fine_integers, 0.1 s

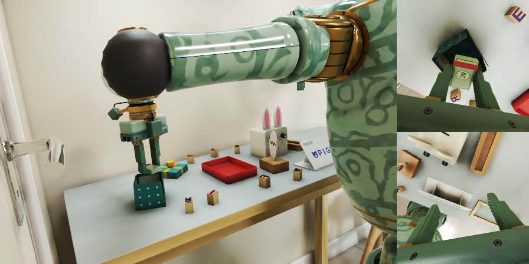R 421 -73 236, 0 0 -100, 65 -76 0, 75. L 388 481 97, -1 0 -100, 42 -91 -1, 34. Base. Camera -262 661 313, 88 -44 -21, -46 -88 -9
42070,-7269,23592,29442,10932,54,7473,38843,48072,9677,-30631,-6747,193,3358,0,0,0

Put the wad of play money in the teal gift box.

42074,-7280,23594,29442,10933,59,7473,38842,48255,9130,-30687,-6749,218,3175,1,2,-2
